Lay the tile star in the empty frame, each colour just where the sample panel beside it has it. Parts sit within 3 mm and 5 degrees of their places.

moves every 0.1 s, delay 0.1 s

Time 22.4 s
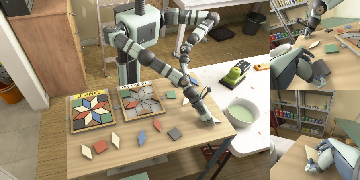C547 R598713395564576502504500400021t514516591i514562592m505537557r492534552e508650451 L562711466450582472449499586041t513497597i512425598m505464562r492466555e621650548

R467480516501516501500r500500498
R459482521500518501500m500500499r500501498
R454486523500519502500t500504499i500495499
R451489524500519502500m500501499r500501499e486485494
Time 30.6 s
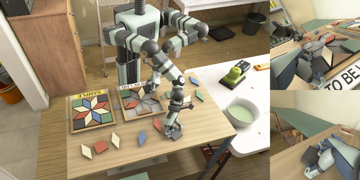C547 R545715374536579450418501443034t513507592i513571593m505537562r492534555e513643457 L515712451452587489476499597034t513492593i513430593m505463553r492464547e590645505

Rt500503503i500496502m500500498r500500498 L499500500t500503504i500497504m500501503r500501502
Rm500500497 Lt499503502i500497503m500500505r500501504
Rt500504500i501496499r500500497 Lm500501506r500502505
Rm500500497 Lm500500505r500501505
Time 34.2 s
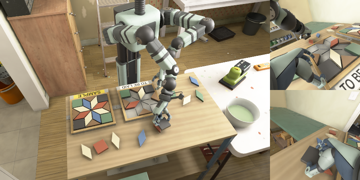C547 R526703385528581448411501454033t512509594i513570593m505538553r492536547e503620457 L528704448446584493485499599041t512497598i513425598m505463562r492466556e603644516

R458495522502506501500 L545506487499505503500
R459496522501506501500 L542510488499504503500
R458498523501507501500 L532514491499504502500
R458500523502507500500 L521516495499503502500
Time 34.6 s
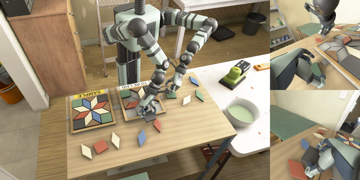C547 R508701394522582447407501463033t512509594i513570593m505538553r492536547e494611456 L546708443442582496492499600041t512497598i513425598m505463562r492466556e611649525

R459503522502507500500 L510510498
R460505521502507501500 L502504500500501500500
R467508518502506501500
R477509513501505501500
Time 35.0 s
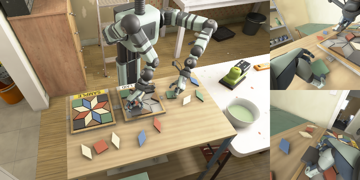C547 R492704403517583448404502472033t512509594i513570593m505538553r492536547e487608455 L548711442441581497493499600041t512497598i513425598m505463562r492466556e611651526

R488506507
hold
hold
R499499501
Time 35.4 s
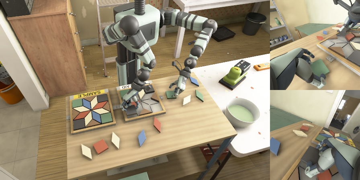C547 R489706405515584447403501474033t512509594i513570593m505538553r492536547e487609454 L548711442441581497493499600041t512497598i513425598m505463562r492466556e611651525

hold
hold
R501505502501501499500 L499506500
R501510502 L500513499
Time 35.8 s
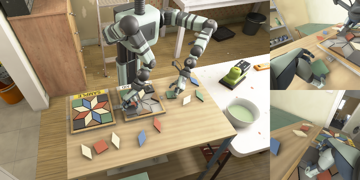C547 R489706405515584448403502475033t512509594i513570593m505538553r492536547e487609454 L548712442441581497493499600041t512497598i513425598m505463562r492466556e611651525

R501512501500501500500 L500513500
R500510500t501505499i501494499 L500509501t500498498i500502498
R500506501t500502500i500498500 L500504501t500495494i500505494
R500501501t500500501i500500501 L499501501i500505494
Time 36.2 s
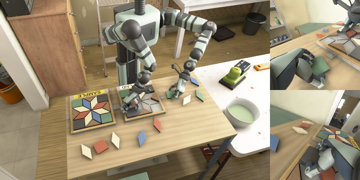C547 R489711405514584448403502476033t512509594i513570593m505538553r492536547e489613452 L548717442441581497493499600037t512495596i513428595m505463562r492466556e610654525

R499500501t501499501i500501501 L499500502500501500500t500497496i500505496
Rt500498502i500502502 Lt500499503i500502502r500500499
Ri500502502 Lt500497503i500503502m500500498r500500498
R500499500t499497503i500503503 Li500503502m500500497r500500497
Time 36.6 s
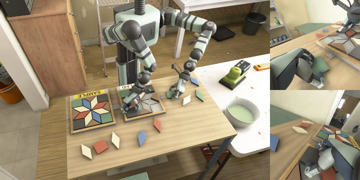C547 R489711405514584448403502476035t513507595i513571595m505538553r492536547e489613452 L548716442441581497494499600034t513493594i513430593m505463562r492466555e610654525

Lt500496499i500504499
Ri500501501 Lt500496499m500500497r500500498
R499498500t501501497i500499498m500498509r500498508 L498500501r500500498
R498492497500498500500t501504493i500496494 L497493500501499499500m500500498
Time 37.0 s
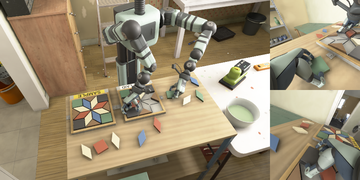C547 R489711404514584448403502476037t512505597i513573596m505537555r492535549e489613452 L548716442441581497494499600033t513492594i513431593m505463558r492466552e610654525

R495485493499496500500i500496495 L495483498500498499500
R489483482498493499500t500503496i500496497 L489475491499497499500t500496499m500500499r500499498e493489490
R483485471498489499500t500501499i499500500 L483473485500496498500t501495499i501504499m500500498e488488484
R479490463498487499500t500504499i500497499m500500499 L477477478500495498500t501494500i501505499r500499498
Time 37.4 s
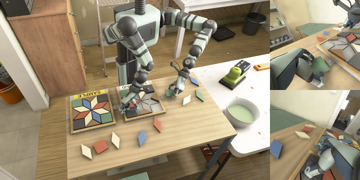C547 R486704397520583448406501466030t513509591i513568592m505536562r492534555e481608452 L544707438443582495490499599032t513492594i513431593m505463556r492465550e608649521

R478495460498486499500t500501500i500498500m500500501 L474483475501495498500i501506499m500500498r500499498
R479498458497486499500t500501500 L473488473501495498500m500499498
R480503460497486499500t500501500 L473494473500495498500t500494499r500499498
R480506461497486498500t500501500 L473498473500495498500
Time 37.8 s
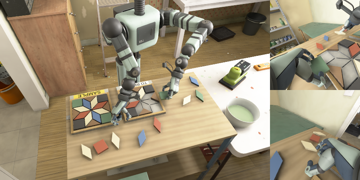C547 R476704378532581450415501447027t513511591i513567591m505536563r492534555e464609448 L533703426446584491482499598033t513492595i513431593m505462554r492464548e596645509

R481510464497486498500 L475502475500494497500m500500499
R485514473498488499500 L479507480500495498500e470507479
R491516482498490499500 L484510486500496498500e476511484
R497510492498493499500 L493507493
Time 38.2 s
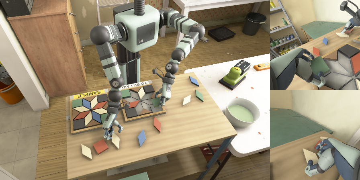C547 R470710365542578454426501433027t513512591i513566591m505536563r492534555e454616443 L523706416450586488475499597033t513492594i513431593m505462553r492464547e583646500

hold
R501498503500500500500
hold
L500499502
